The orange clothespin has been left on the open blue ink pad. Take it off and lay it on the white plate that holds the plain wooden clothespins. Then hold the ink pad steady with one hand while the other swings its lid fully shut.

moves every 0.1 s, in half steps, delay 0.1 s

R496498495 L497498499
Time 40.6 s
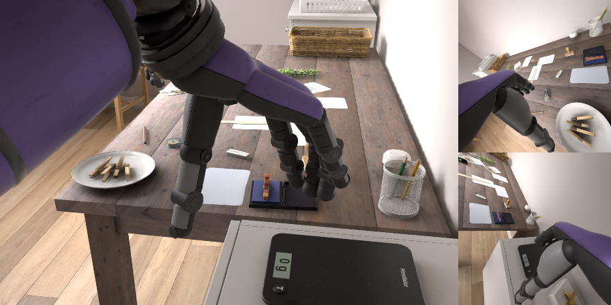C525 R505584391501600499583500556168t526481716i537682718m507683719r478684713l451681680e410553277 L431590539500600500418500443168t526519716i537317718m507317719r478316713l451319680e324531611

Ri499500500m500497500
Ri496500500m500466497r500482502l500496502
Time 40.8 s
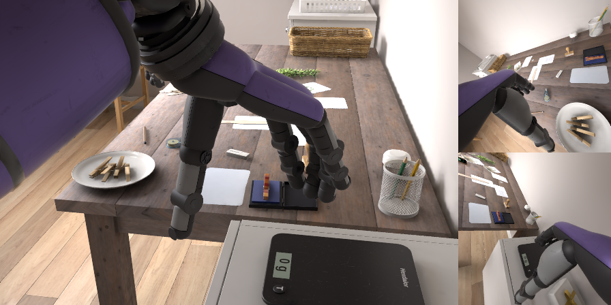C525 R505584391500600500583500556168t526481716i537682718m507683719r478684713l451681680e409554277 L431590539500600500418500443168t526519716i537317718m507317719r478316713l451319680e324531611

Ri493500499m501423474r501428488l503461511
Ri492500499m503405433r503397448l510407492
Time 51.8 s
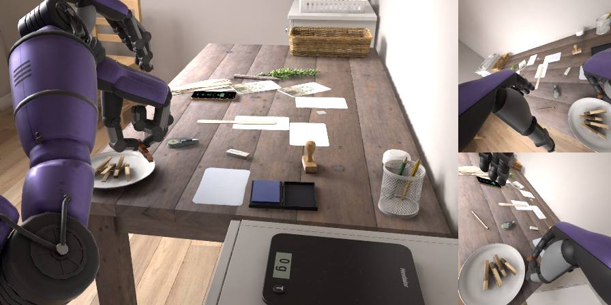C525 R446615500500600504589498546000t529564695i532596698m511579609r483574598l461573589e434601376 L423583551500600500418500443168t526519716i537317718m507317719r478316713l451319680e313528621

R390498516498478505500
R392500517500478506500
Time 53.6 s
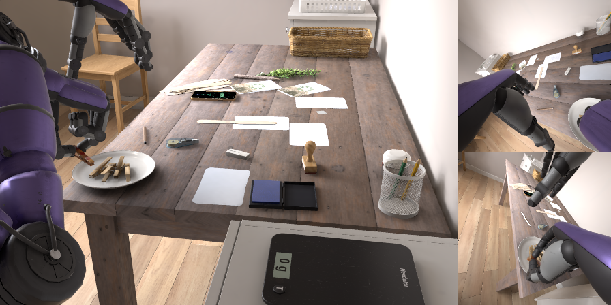C525 R410621506496600504572500569000t529564695i532596698m511579609r483574598l461573589e426609382 L423583551500600500418500443168t526519716i537317718m507317719r478316713l451319680e313528621

R497514497
R496528495
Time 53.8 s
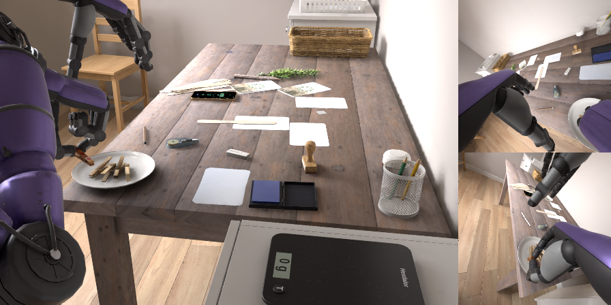C525 R410621506496600504572500569000t529564695i532596698m511579609r483574598l461573589e426609382 L423583551500600500418500443168t526519716i537317718m507317719r478316713l451319680e313528621

R496534495
R497530499
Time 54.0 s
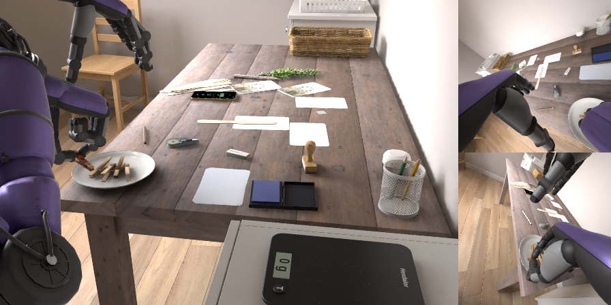C525 R409624505496600503572501569000t529564695i532596698m511579609r483574598l461573589e425610380 L423583551500600500418500443168t526519716i537317718m507317719r478316713l451319680e313528621

R497526499
R497522499
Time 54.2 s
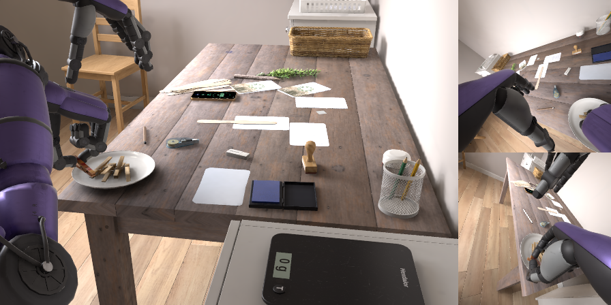C525 R409628505496600503572501569000t529564695i532596698m511579609r483574598l461573589e424611378 L423583551500600500418500443168t526519716i537317718m507317719r478316713l451319680e313528621

R497516499
R497512499
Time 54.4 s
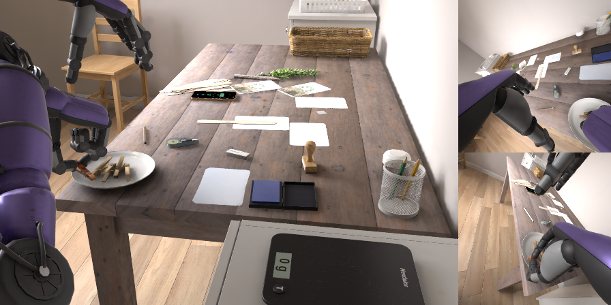C525 R409630505496600503572501569000t529564695i532596698m511579609r483574598l461573589e423612376 L423583551500600500418500443168t526519716i537317718m507317719r478316713l451319680e313528621

R497508499
R497504499
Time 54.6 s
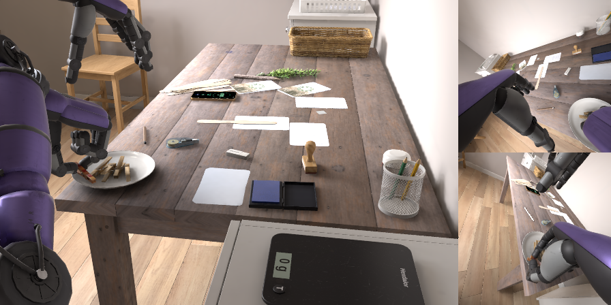C525 R409632505496600504572500569000t529564695i532596698m511579609r483574598l461573589e423612375 L423583551500600500418500443168t526519716i537317718m507317719r478316713l451319680e313528621

hold
hold
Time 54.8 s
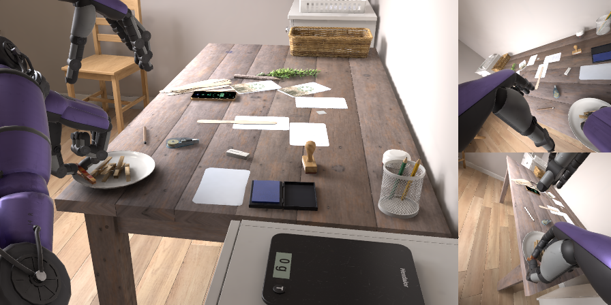C525 R409633505496600504572500569000t529564695i532596698m511579609r483574598l461573589e423613375 L423583551500600500418500443168t526519716i537317718m507317719r478316713l451319680e313528621

hold
Rt500502499i500497498
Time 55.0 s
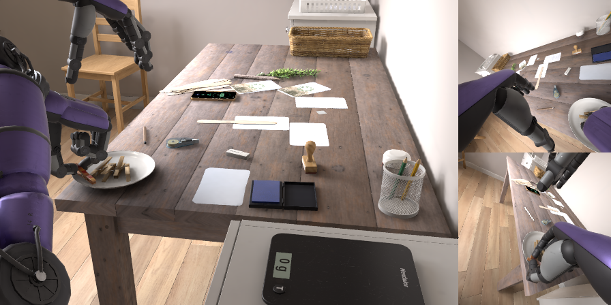C525 R409633505496600504572500569000t529564695i532596698m511579609r483574598l461573589e423613375 L423583551500600500418500443168t526519716i537317718m507317719r478316713l451319680e313528621

Rt500501500i500499500
Rt500498500i500502500
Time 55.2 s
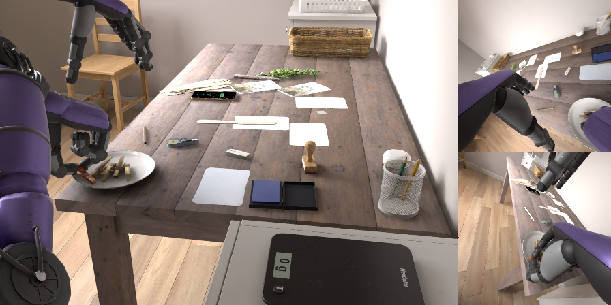C525 R409633505496600504572500569000t529564695i531596698m511579609r483574598l461573589e423613375 L423583551500600500418500443168t526519716i537317718m507317719r478316713l451319680e313528621

Rt500497500i500503500
Rt500496500i500504500
